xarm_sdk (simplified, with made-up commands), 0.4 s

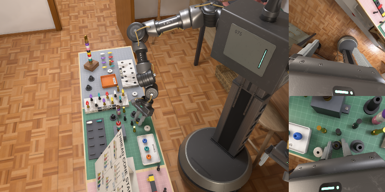R 530 -277 17, 47 1 -88, 2 -100 0, 29. L 484 402 403, 0 0 -100, 0 -100 0, 110. Camera 1032 405 1160, -42 -52 -74, -78 63 0
right.set_servo_cartesian([530.1, -277.4, 17.1, -179.8, -28.0, 0.8])
right.set_gripper_position(225)
left.set_servo_cartesian([483.9, 401.8, 402.7, -179.9, 0.0, -0.1])
left.set_gripper_position(850)

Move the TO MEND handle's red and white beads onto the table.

right.set_servo_cartesian([530.3, -277.1, 26.5, -180.2, -28.3, 1.0])
right.set_gripper_position(288)
left.set_servo_cartesian([484.1, 402.1, 402.5, -180.0, 0.0, -0.1])
